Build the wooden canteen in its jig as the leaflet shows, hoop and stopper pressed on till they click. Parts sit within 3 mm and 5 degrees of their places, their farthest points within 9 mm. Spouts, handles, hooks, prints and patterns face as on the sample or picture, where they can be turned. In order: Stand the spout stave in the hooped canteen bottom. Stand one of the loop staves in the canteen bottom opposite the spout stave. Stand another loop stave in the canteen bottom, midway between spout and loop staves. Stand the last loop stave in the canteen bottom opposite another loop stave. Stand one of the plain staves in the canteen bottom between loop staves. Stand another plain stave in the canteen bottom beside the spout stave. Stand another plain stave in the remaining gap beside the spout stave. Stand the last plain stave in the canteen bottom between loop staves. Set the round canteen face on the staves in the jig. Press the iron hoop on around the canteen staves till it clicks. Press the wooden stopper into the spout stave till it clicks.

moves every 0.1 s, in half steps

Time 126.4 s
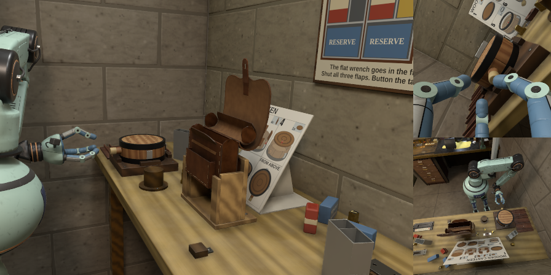C514 R413578527589495545505600502035t500474647i522513646m478513646e357502534

hold
hold
hold
hold
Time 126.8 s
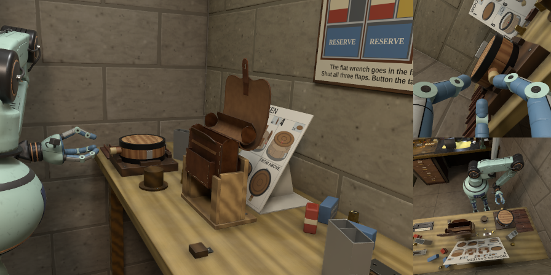C514 R413578527589495545505600502035t500474647i522513646m478513646e357502534

hold
hold
hold
hold
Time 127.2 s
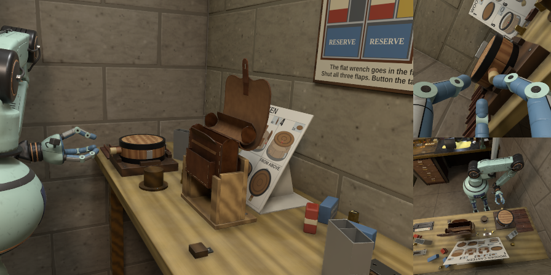C514 R413578527589495545505600502035t500474647i522513646m478513646e357502534

done
